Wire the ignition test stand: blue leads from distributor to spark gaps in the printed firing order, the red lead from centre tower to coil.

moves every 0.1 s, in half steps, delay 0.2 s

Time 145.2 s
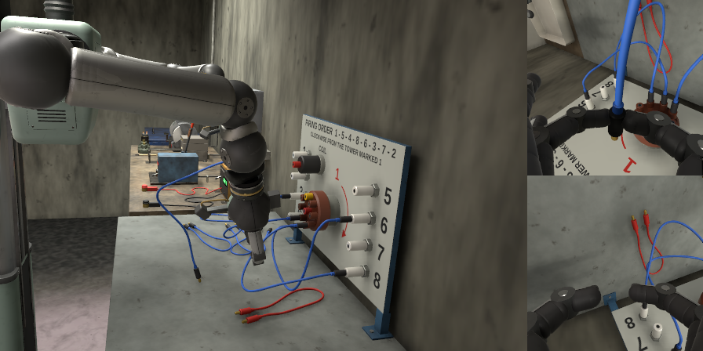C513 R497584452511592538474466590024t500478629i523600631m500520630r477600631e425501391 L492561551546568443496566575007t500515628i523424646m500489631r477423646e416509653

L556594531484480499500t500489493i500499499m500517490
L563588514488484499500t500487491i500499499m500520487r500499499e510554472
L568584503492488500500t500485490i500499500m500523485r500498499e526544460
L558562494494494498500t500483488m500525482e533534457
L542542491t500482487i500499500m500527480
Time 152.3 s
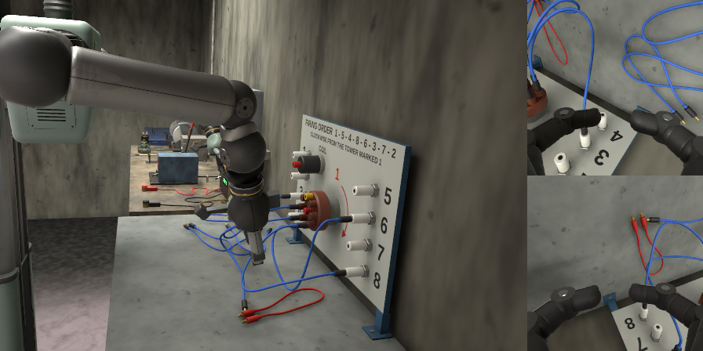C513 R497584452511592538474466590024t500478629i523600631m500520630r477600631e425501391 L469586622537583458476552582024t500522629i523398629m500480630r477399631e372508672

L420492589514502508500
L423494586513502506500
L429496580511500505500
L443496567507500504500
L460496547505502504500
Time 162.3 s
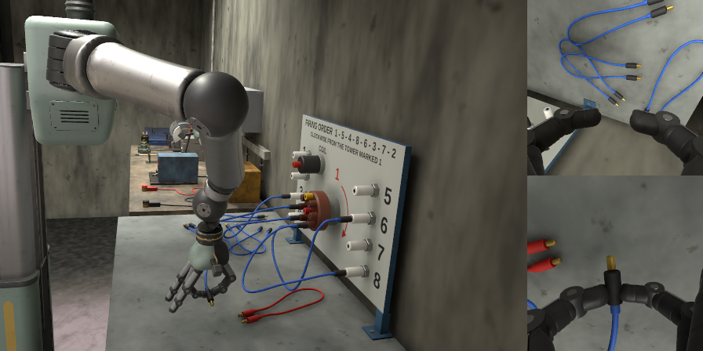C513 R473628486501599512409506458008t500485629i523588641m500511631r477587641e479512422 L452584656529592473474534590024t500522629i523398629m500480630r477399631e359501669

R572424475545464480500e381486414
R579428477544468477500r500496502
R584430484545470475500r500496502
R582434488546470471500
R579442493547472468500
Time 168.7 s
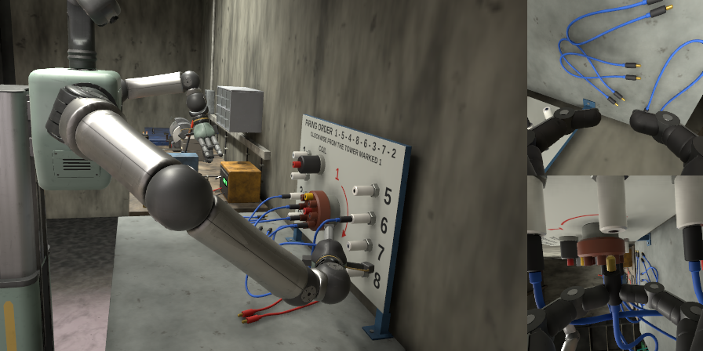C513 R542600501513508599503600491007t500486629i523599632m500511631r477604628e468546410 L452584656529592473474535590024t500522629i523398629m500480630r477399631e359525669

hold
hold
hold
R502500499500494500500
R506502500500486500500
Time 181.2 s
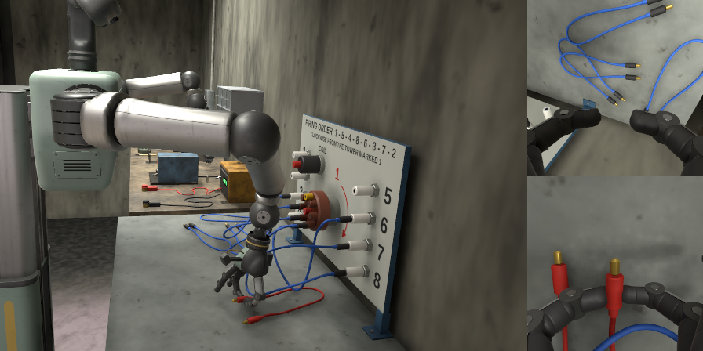C513 R493640505483598488438499578008t500485627i523585642m500511629r477597634e493528454 L452584656529592473474535590024t500522629i523398629m500480630r477399631e359525669

R486384506519452499500t500511495m500482489r500493504e481430465
R488384507520444497500t500513493m500479486r500493504e477428458
R487382511522440496500t500515491m500477483r500493504e472434461
R482388512522438496500t500516489m500474480r500493504e468442460
R482388512523436492500t500517489i500501500m500473479r500493504e464444459
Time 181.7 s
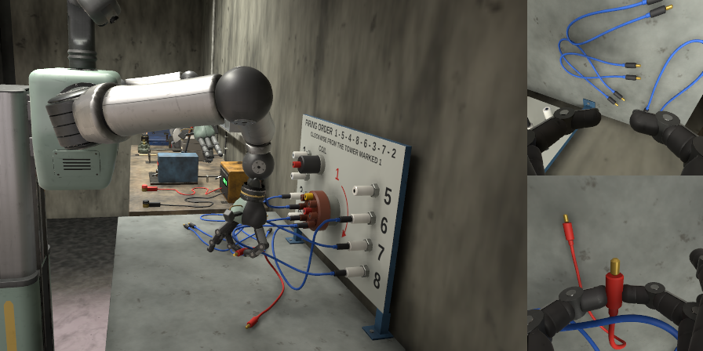C513 R490608507488599498411490544008t500485628i523577645m500511630r477587640e489509442 L452584656529592473474535590024t500522629i523398629m500480630r477399631e359525669

R482394512524436490500
R482398512526436491500t500518489m500472479r500497501
R480400511528436489500
R480402513530438488500
R479404515531438486500r500499500
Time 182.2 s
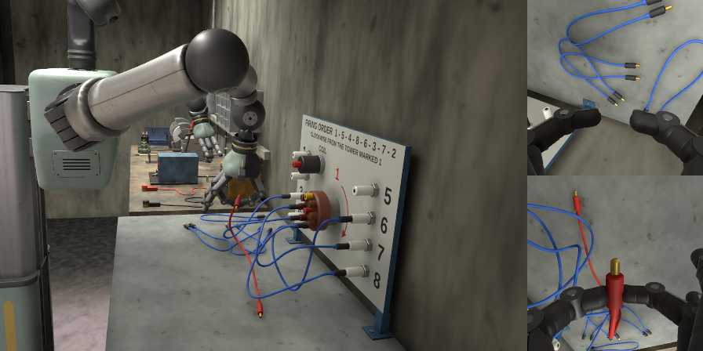C513 R486581512492599513401494489008t500486627i523578645m500511630r477579645e478496430 L452584656529592473474535590024t500522629i523398629m500480630r477399631e359525669

R479406517530440484500e463488460
R480410519529440479500e464488465
R482418520530440475500e470496468
R490436520527442472500
R500454521525444470500
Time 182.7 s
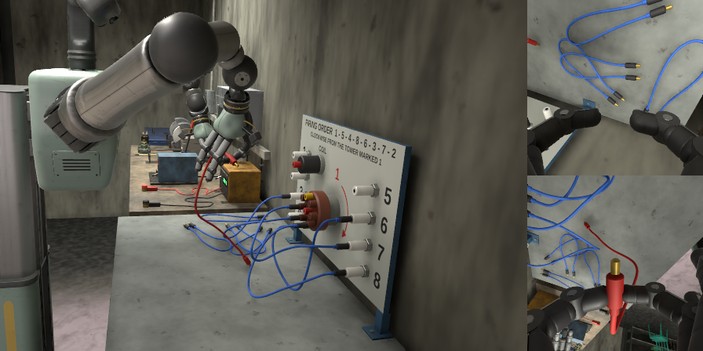C513 R480552518493592538429523433008t500486627i523578645m500511630r477578645e467492417 L452584656529592473474535590024t500522629i523398629m500480630r477399631e359525669

R510480524522446467500
R519502526519446464500
R532534532515448461500
R544560535512450458500e525518515
R551580533505458460500e532516526
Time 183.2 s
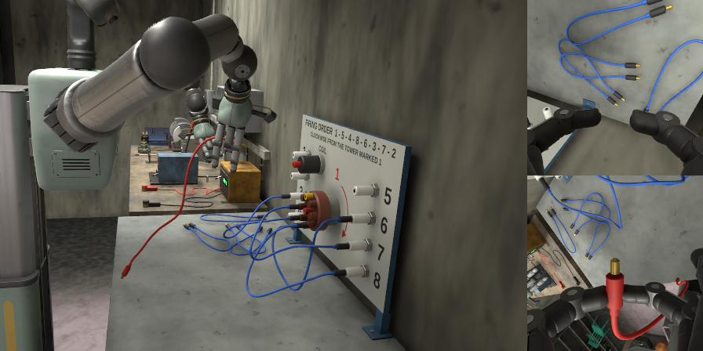C513 R483545526496585553484552416008t500486627i523578645m500512630r477578645e465494413 L452584656529592473474535590024t500522629i523398629m500480630r477399631e359525669

R555592532501468467500e540520536
R557596535498482479500e546522549
R558592535493496490500
R560590538491504493500
R561592540491504495500
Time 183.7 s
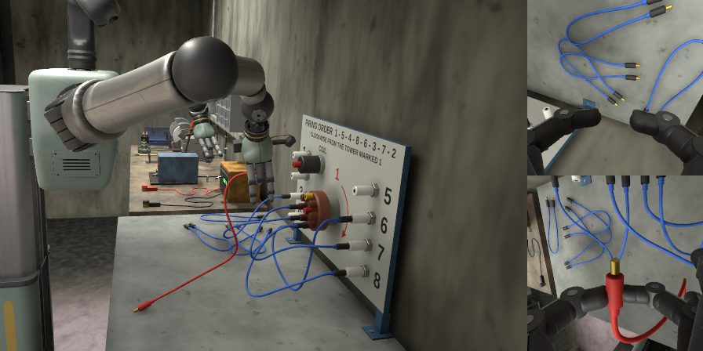C513 R498569536503584554525552418008t500486627i523578645m500512630r477578645e475499422 L452584656529592473474535590024t500522629i523398629m500480630r477399631e359525669

R561586542493504496500
R561580542
R550564535499502498500e529526560
R539546524
R521524512
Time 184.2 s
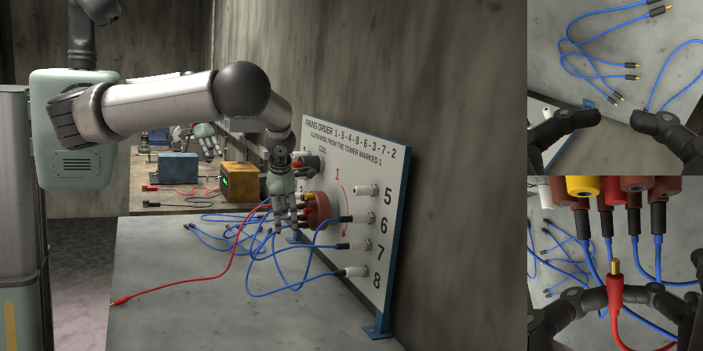C513 R514591547507587549525546415008t500486627i523578645m500512630r477578645e488507441 L452584656529592473474535590024t500522629i523398629m500480630r477399631e359525669

Rt500516490m500472479
Rt500513493i500497501m500477485r500497501
Rt500510495i500496502m500482489r500495502
Rt500508497i500497501m500485492r500497502
Rt500508496i500499500m500485491r500500501
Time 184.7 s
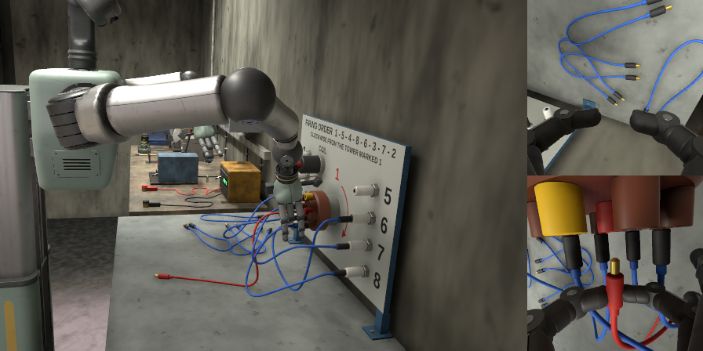C513 R520597550508587549525545414008t500486628i523576646m500512630r477576645e490509447 L452584656529592473474535590024t500522629i523398629m500480630r477399631e359525669

Ri500502499r500502499
hold
R503498497499494504500
R507496496498488506500
R511494497498484508500
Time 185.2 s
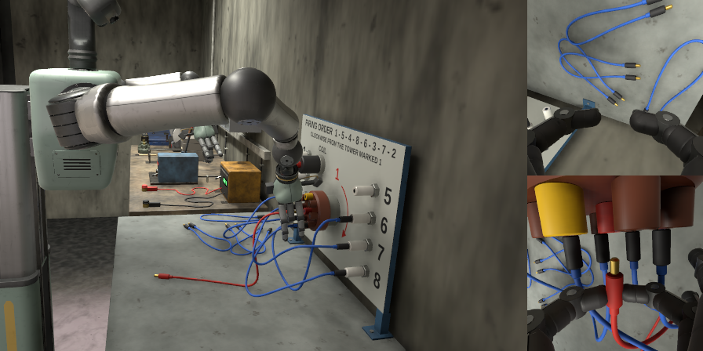C513 R520597550507587548525545415009t500486628i523576646m500512631r477576646e490509447 L452584656529592473474535590024t500522629i523398629m500480630r477399631e359525669

R515494498498484508500
R516494501500488506500i500501499m500484490r500501500
R516496501
R518498501500498500500
R518500503
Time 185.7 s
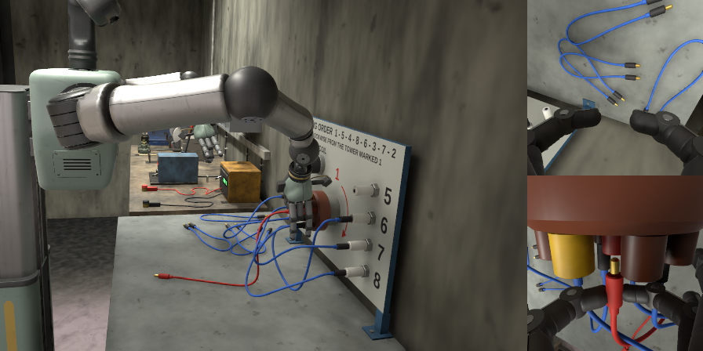C513 R524596551496588547533546417009t500486628i523577645m500512631r477577645e491509451 L452584656529592473474535590024t500522629i523398629m500480630r477399631e359525669

R510500501
Rt500510494m500482488
Rt500512493m500479486r500501500
Rt500514492m500476483
R502498499t500516489m500473479
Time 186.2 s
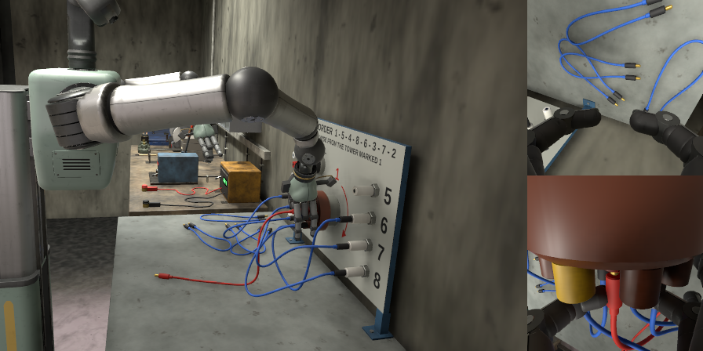C513 R526597551496588547533546418008t500486628i523577645m500512631r477577645e492509454 L452584656529592473474535590024t500522629i523398629m500480630r477399631e359525669

R507496498t500518488m500471476
R511494499m500471477
R515494500r500499500
R518496501
R520496502
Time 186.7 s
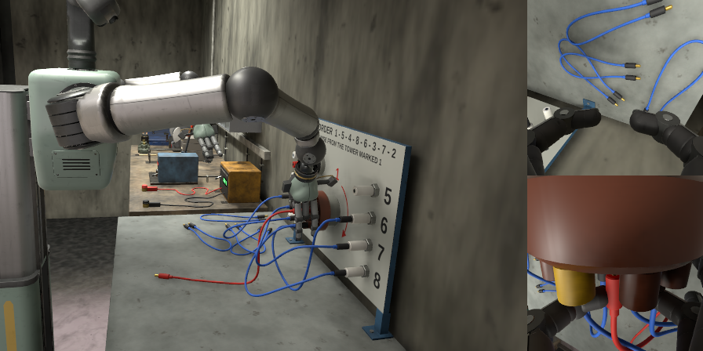C513 R527596551495588547533546418008t500486628i523577645m500511631r477578645e492509454 L452584656529592473474535590024t500522629i523398629m500480630r477399631e359525669

R518496501
hold
hold
hold
R507496498t500512493m500479487
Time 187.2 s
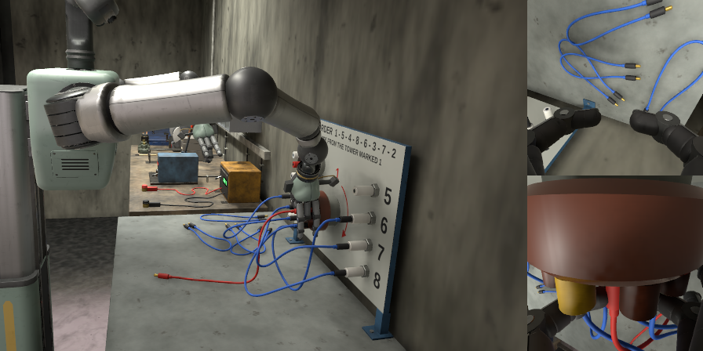C513 R528596552495588547533546418008t500486628i523577645m500511631r477577645e492509456 L451584656529592473474535590024t500522629i523398629m500480630r477399631e359525669

R499498498500500500500t500503499m500494498
R499500498t500499500m500499500
Rm500500499
Rt500499499m500500499
Rm500500499
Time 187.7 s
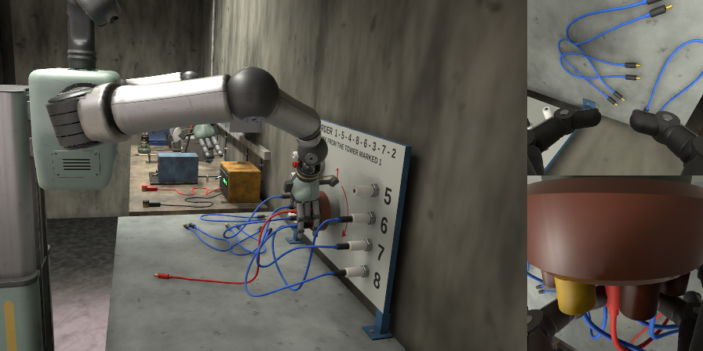C513 R528597552495588547533546418011t500484628i523577645m500513631r477577645e492509455 L452584656529592473474535590024t500522629i523398629m500480630r477399631e359525669

Rt500497500i500503499m500503500r500503499
Rt500493501i500511494m500508500r500512494
Rt500492501i500514492m500509499r500516491
R497498497t500495501i500518489m500505500r500515491
Rt500499501i500514491m500501500r500513491
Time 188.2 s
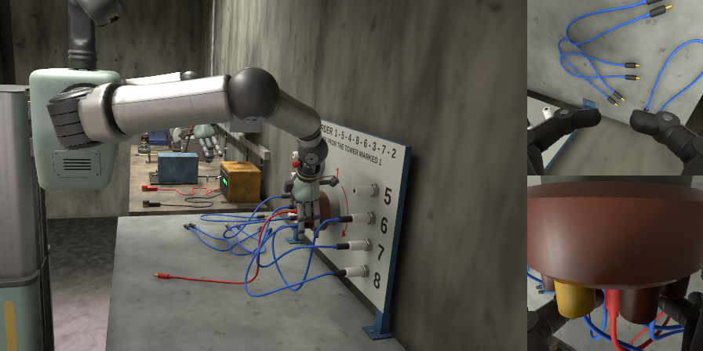C513 R528597552495588547533546418020t500480628i523583642m500518631r477584642e492509455 L452584656529592473474535590024t500522629i523398629m500480630r477399631e359525669

Rt500501500i500510493m500499500r500509492
Ri500506496r500506495
Rt500501500r500504497
hold
R497498495i500501499
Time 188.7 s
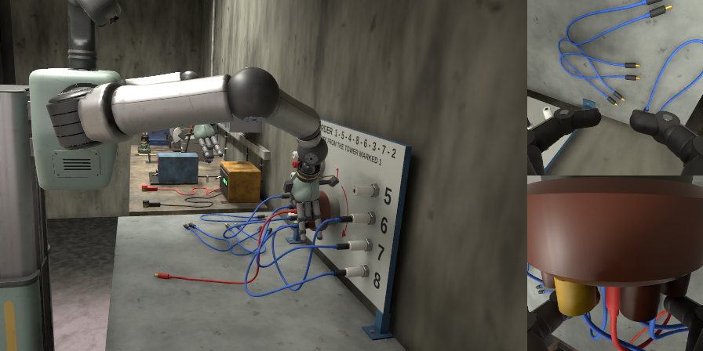C513 R528597552495588547533546418025t500478628i523602630m500521631r477600632e492509455 L452584656529592473474535590024t500522629i523398629m500480630r477399631e359525669

hold
hold
hold
R492478485
R479456471
R455444462497502503500
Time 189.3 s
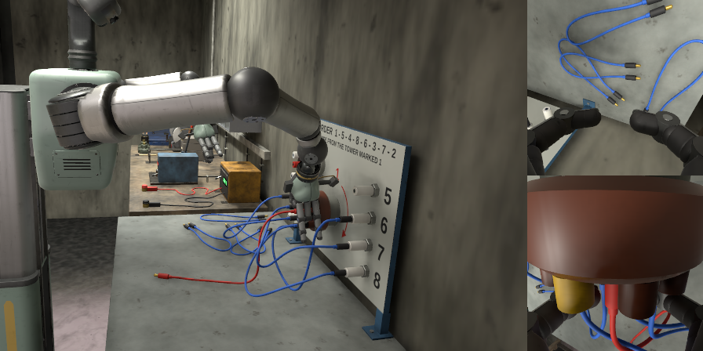C513 R528597551495588547533546418025t500478629i523601631m500521631r477601631e492509455 L452584656529592473474535590024t500522629i523398629m500480630r477399631e359525669

R429442459491504508500
R410446464488508513500
R398456471485510516500e481464478
R391474475480510517500e487468494
R388492478477512521500e495478505
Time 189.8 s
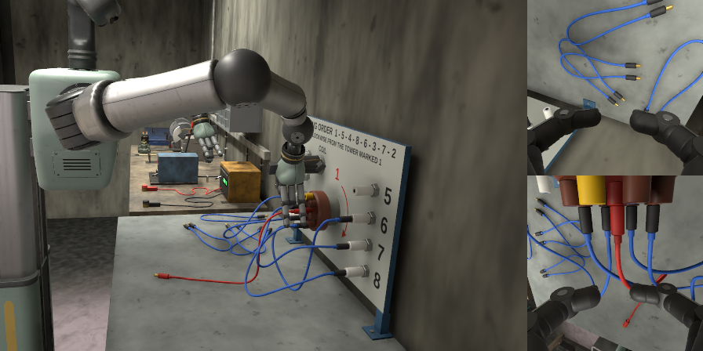C513 R516584543493590544529544415025t500478629i523601630m500521631r477601631e487501444 L452584656529592473474535590024t500522629i523398629m500480630r477399631e359525669

R388512485477514523500
R392530492476514520500
R395550497476514520500
R404562502476514518500
R409570505476514518500
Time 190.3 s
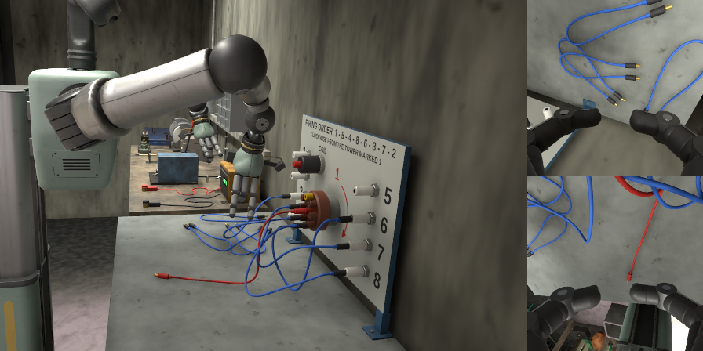C513 R483583538480595526510528404025t500478629i523601630m500521631r477601631e486497446 L452584656529592473474535590024t500522629i523398629m500480630r477399631e359525669

R410574508479514517500e523538571
R413574506480512513500
R413576504482510512500
R417580505483510510500
R426584506485510510500
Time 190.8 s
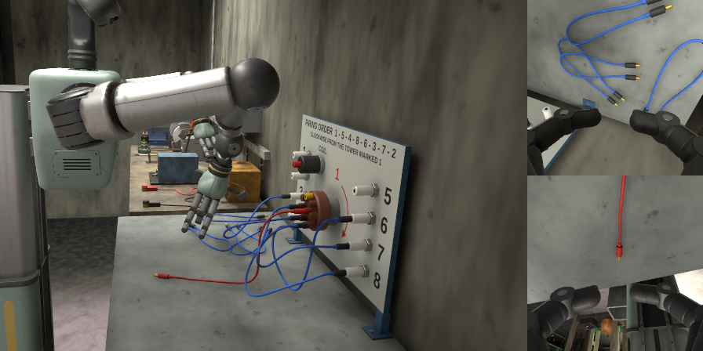C513 R457603540467594508494507400025t500478629i523601630m500521631r477601631e492506464 L452584656529592473474535590024t500522629i523398629m500480630r477399631e359525669

R438590505488508507500
R452590501493504504500
R471576500497502503500
R488558497e498536522
R497530497e499516512
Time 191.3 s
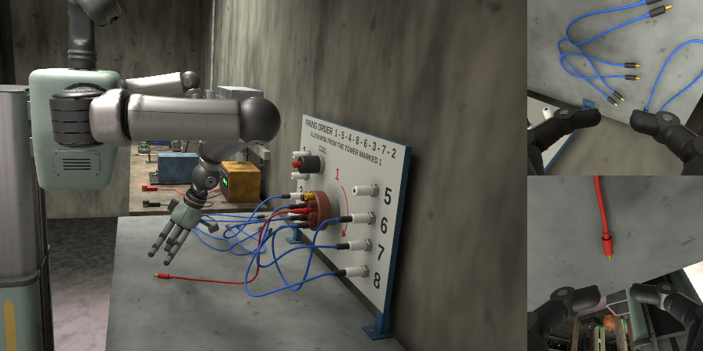C513 R440624541461592499486493401025t500478629i523601630m500521631r477601631e494526481 L452584656529592473474535590024t500522629i523398629m500480630r477399631e359525669

R499508498501500498500
hold
hold
hold
hold
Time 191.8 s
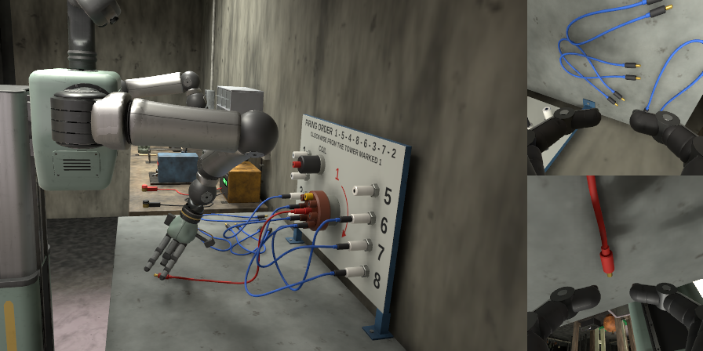C513 R437635541460592498486492401025t500478629i523601630m500521631r477601631e494531484 L452584656529592473474535590024t500522629i523398629m500480630r477399631e359525669

R496514501
R495532505
R493540504
R493540504
R496534501
R498526499
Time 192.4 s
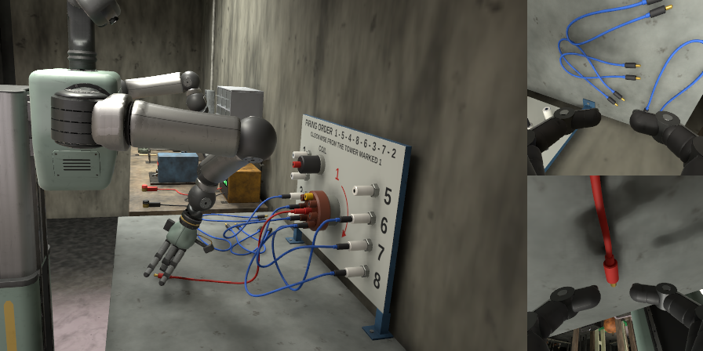C513 R436641542460592498486492401025t500478629i523601630m500521631r477601631e493535486 L452584656529592473474535590024t500522629i523398629m500480630r477399631e359525669

R499522498
R499520498
R498512499
hold
Rt500498503
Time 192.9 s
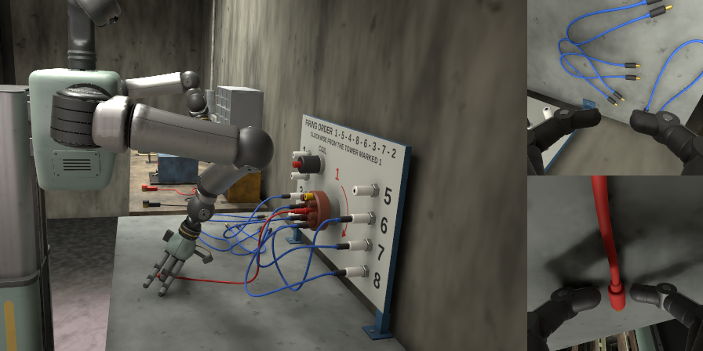C513 R436648543460592498486492401024t500479627i523601630m500521631r477601631e492540488 L452584656529592473474535590024t500522629i523398629m500480630r477399631e359525669

hold
Rt500498503m500498500
Rt500502502m500495500
Rm500495500
Rt500502502m500495500
Rt500502502m500495500
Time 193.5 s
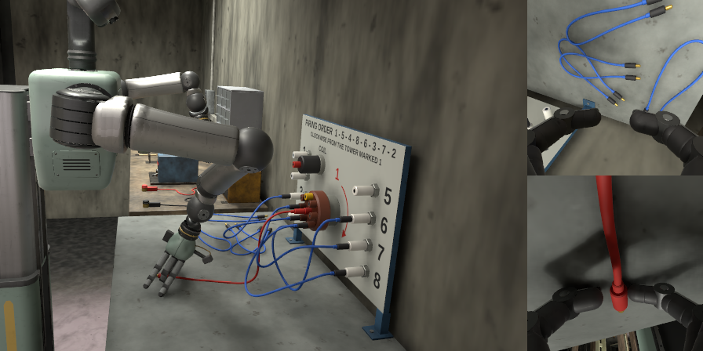C513 R436648544461592499486493401019t500481627i523602630m500518631r477601631e492541488 L452584656529592473474535590024t500522629i523398629m500480630r477399631e359525669

R498506491t500502502m500495500
Rt500502502m500495500
Rt500498502m500499500
Rt500505498i500499501m500489493r500500499
Rt500512494i500496503m500479485r500497502
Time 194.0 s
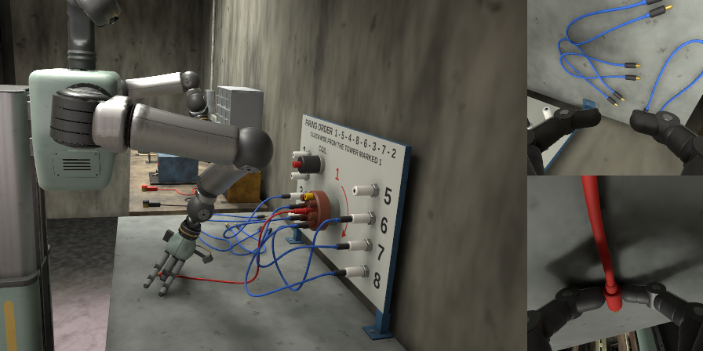C513 R436648544461592499486493401012t500482628i523602630m500512631r477601631e492541488 L452584656529592473474535590024t500522629i523398629m500480630r477399631e359525669

Rt500517490i500493506m500474479r500495504
Rm500476481r500495504
Rt500518491i500494505m500474481r500496503
Ri500492506r500497502
Ri500491507
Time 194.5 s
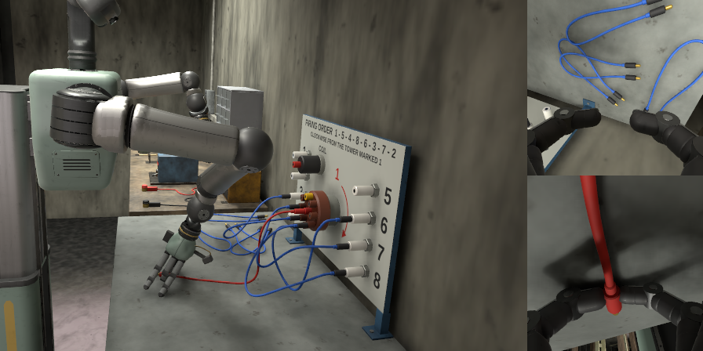C513 R436648543461592498486492401008t500484626i523601631m500510629r477592638e492541488 L452584656529592473474535590024t500522629i523398629m500480630r477399631e359525669

R497500495i500490508m500473480r500499500
R499474496
R505444497504502501500
R527424491499514496500t500515491i500496503m500474481r500503498
R552414486494530492500t500512493i500497502m500479485r500503498e514432452
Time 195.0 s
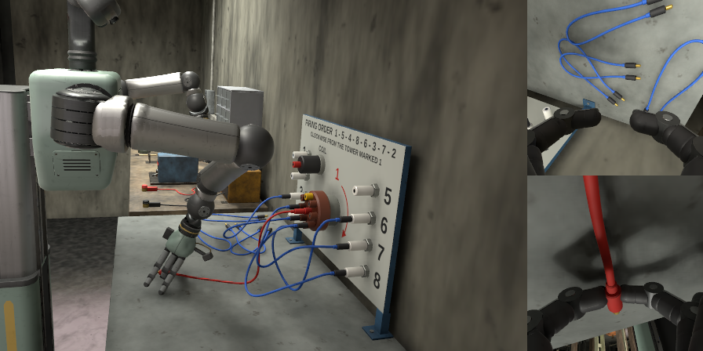C513 R436644543461592498486491401008t500485627i523591638m500510630r477585643e492539488 L452584656529592473474535590024t500522629i523398629m500480630r477399631e359525669

R567414484491544489500t500508496i500496502m500484490r500502499e510430443
R573418484489552488500t500510495i500498501m500482489r500503498e504436441
R576420482489558487500t500512493m500480486
R574424482491560487500t500514492i500498501m500477484r500504498
R566432486493562488500t500515490m500475481
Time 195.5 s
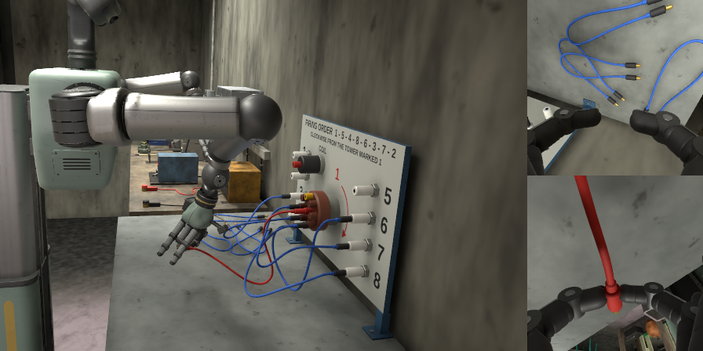C513 R453622540469595504450488414008t500484628i523586641m500510630r477585643e495522474 L452584656529592473474535590024t500522629i523398629m500480630r477399631e359525669

R557440491495562490500t500517489m500473478
R550440500496560491500i500498501
R545438509498562491500i500498501r500499500e491466479
R543434518500562494500i500498501e491462489
R543428525502562494500i500498501r500498501e490462497
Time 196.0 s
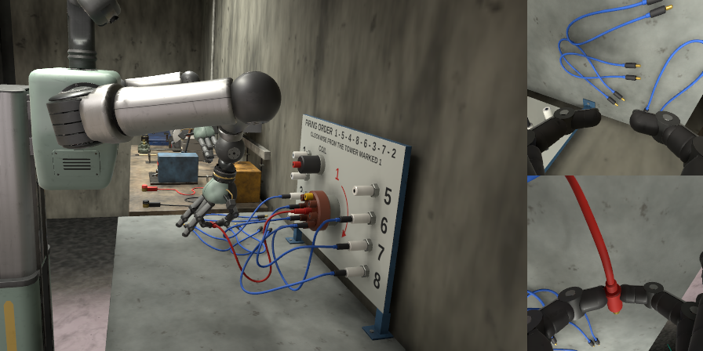C513 R469605538483598512413491452008t500485627i523584643m500510630r477588641e493511460 L452584656529592473474535590024t500522629i523398629m500480630r477399631e359525669

R539424532504562495500i500498501r500496502e491462502
R535422539507562496500
R533422543509562498500r500496502
R531424544509562498500i500499500m500473479r500496502
R529426544511562499500e488460526
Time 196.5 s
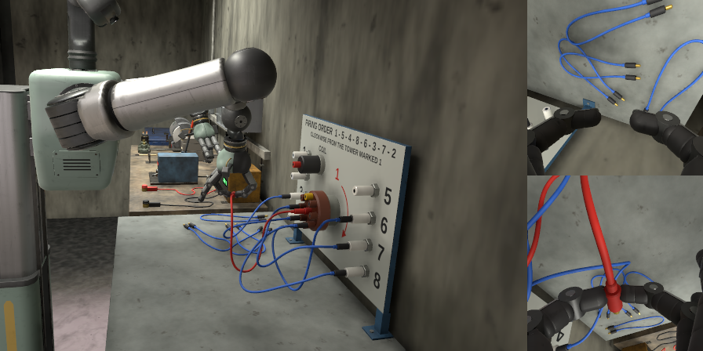C513 R481585547498598521401496510008t500485627i523582644m500510630r477584643e490500459 L452584656529592473474535590024t500522629i523398629m500480630r477399631e359525669

R527426543515562500500i500498500r500497501e481448524
R531434544516560501500i500497501e483456522
R535444545518560503500e490474526
R541460547520560504500
R547480547522558504500
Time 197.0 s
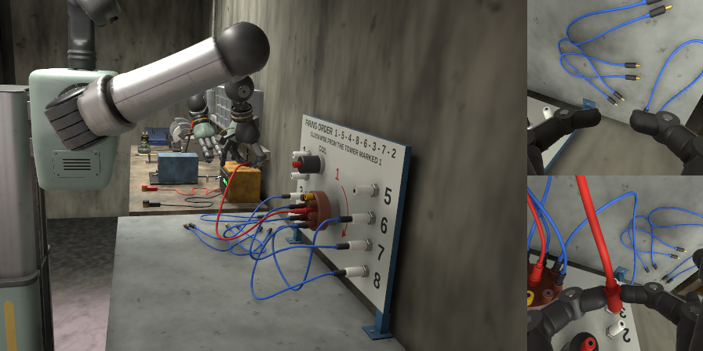C513 R491564561515594530427490567008t500485627i523579645m500510630r477579645e486489465 L452584656529592473474535590024t500522629i523398629m500480630r477399631e359525669

R555508549524556505500
R558530546524550505500
R548540535517536505500
R535538523510518503500
R518524509t500515490m500474481r500498501
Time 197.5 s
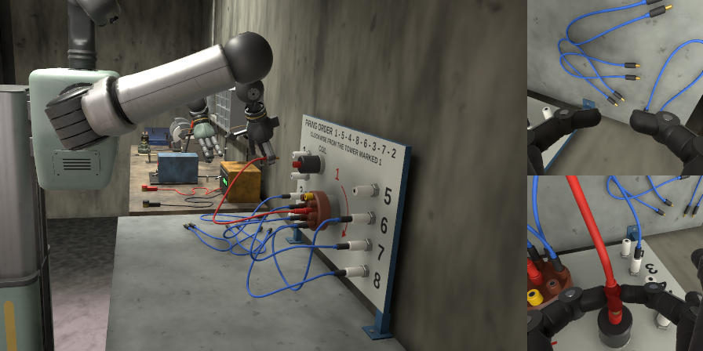C513 R506564575528588537469471591008t500485627i523578645m500510630r477579645e488493473 L452584656529592473474535590024t500522629i523398629m500480630r477399631e359525669

Rt500514491i500499501m500477484
R495498496501500498500t500511494i500496502m500482489r500496502
Rt500507496m500487493
Ri500499500r500499500
hold
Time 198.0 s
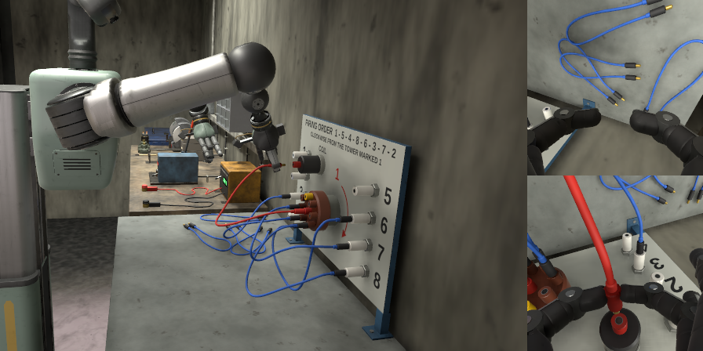C513 R510569577530588538474469591008t500485628i523576646m500510631r477576646e490497476 L452584656529592473474535590024t500522629i523398629m500480630r477399631e359525669

hold
R514496502499500504500i500502499r500502499
R527494508498500506500e497496518
R527496508498500506500
R524496505
